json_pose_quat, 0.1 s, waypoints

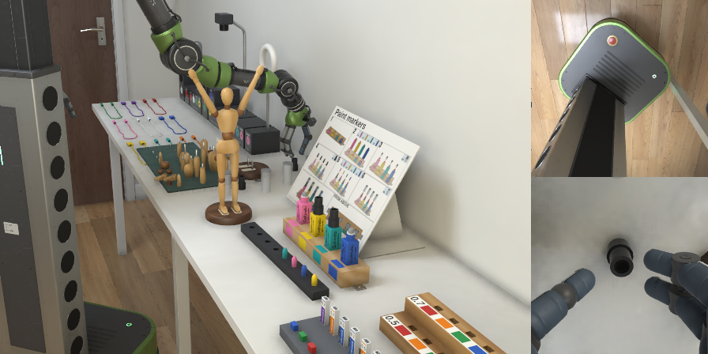R 466 -609 64, -6 3 -100, -85 52 6, 36, tips 0 -27 146, 12 26 146, -12 26 147. L 236 159 172, 0 0 -100, 57 -82 0, 126, tips 0 75 145, 12 -74 147, -12 -74 147. Base. Camera -1458 -1153 697, 89 30 -34, 32 -95 1
{"right": {"position": [0.466, -0.609, 0.064], "rotation": [0.016, 0.489, -0.872, -0.028], "gripper": 0.036, "thumb": [0.000, -0.027, 0.146], "index": [0.012, 0.026, 0.146], "middle": [-0.012, 0.026, 0.147]}, "left": {"position": [0.236, 0.159, 0.172], "rotation": [0.002, -0.954, -0.300, 0.001], "gripper": 0.126, "thumb": [0.000, 0.075, 0.145], "index": [0.012, -0.074, 0.147], "middle": [-0.012, -0.074, 0.147]}, "base": [0.000, 0.000, 0.000]}

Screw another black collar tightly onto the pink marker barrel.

{"right": {"position": [0.465, -0.609, 0.054], "rotation": [0.017, 0.488, -0.872, -0.033], "thumb": [0.000, -0.027, 0.145], "index": [0.012, 0.026, 0.147]}, "left": {"rotation": [0.002, -0.954, -0.300, 0.000]}}
